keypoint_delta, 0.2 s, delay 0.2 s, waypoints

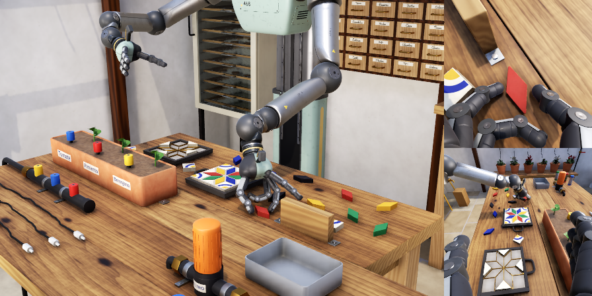R -273 329 1882, 60 32 -73, -76 -7 -65, 126, tips 0 -75 145, 23 74 147, 0 74 147, -23 74 147. L 91 626 1353, 10 77 -63, -99 1 -14, 37, tips 0 28 145, 23 -103 128, 0 -26 147, -23 22 98. Base. Camera 646, -1 32 95, 100 2 0

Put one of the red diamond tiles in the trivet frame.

R501500500 L500500500526500504473500496t500492500i500500500m500508500r500500500 B500500500
